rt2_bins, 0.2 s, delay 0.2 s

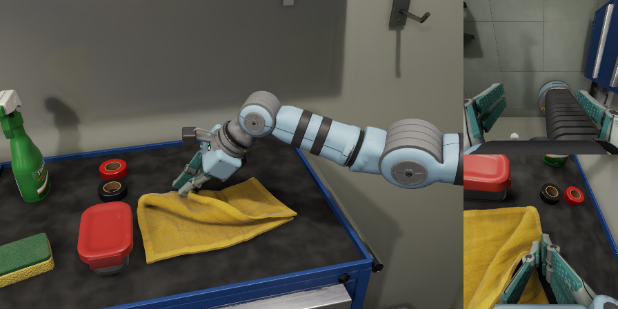R 609 -574 995, 55 -29 -78, -15 -96 26, 2. L 552 212 951, 0 0 -100, 0 -100 0, 120. Camera 651 81 1496, -17 -82 -55, -98 21 -2

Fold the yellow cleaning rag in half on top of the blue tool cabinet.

0 127 124 127 125 126 128 195 128 128 128 128 128 128 0
